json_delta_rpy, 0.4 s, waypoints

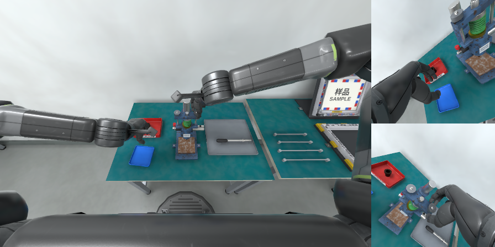R 428 -46 1056, -1 0 -100, 98 18 -1, 30, tips 15 24 124, 23 69 126, 6 69 125, -10 40 64, -22 40 57. L 358 185 971, 0 0 -100, -100 0 0, 32, tips 15 -23 124, 24 -70 125, 7 -70 125, -10 -40 66, -21 -39 59. Base. Head 0 52. Camera 69 1 1445, 61 0 -79, 0 -100 0

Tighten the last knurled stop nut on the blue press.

{"right": {"position": {"x": 1.3, "y": -2.2, "z": -0.1}, "rotation": {"roll": 0.3, "pitch": -0.6, "yaw": 23.9}, "thumb": {"thumb_x": -0.2, "thumb_y": -0.4, "thumb_z": 0.0}, "index": {"index_x": 0.0, "index_y": -0.1, "index_z": 0.0}, "middle": {"middle_x": -0.4, "middle_y": 0.0, "middle_z": 0.0}, "ring": {"ring_x": 0.0, "ring_y": -0.1, "ring_z": 1.8}, "little": {"little_x": 0.0, "little_y": 0.0, "little_z": 2.4}}, "left": {"position": {"x": 0.0, "y": -0.8, "z": 0.1}, "rotation": {"roll": 0.1, "pitch": 0.0, "yaw": 0.0}, "thumb": {"thumb_x": -0.1, "thumb_y": 0.1, "thumb_z": 0.2}, "index": {"index_x": 0.0, "index_y": -0.1, "index_z": 0.0}, "ring": {"ring_x": 0.0, "ring_y": 0.1, "ring_z": -0.6}, "little": {"little_x": 0.2, "little_y": 0.1, "little_z": 0.0}}, "base": {"forward": -0.1, "left": 0.0, "turn_left": 0.0}}
